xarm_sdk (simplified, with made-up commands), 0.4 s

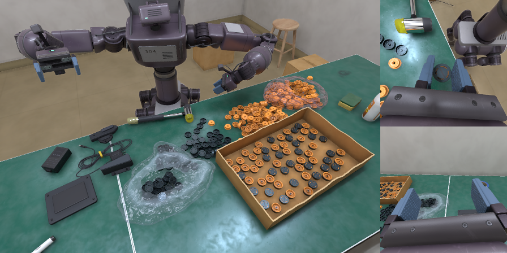R 714 -255 442, 87 48 -6, 49 -87 12, 94. L 422 304 127, -13 -75 -64, -99 17 0, 33. Camera 1321 153 816, -68 0 -73, 3 100 -3
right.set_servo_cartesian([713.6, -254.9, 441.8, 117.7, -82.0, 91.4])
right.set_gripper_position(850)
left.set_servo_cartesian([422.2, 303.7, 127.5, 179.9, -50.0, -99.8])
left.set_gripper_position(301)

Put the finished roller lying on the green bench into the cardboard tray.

right.set_servo_cartesian([713.7, -254.9, 442.0, 117.6, -82.0, 91.5])
left.set_servo_cartesian([436.4, 320.0, 131.8, 180.9, -53.5, -95.5])
left.set_gripper_position(226)
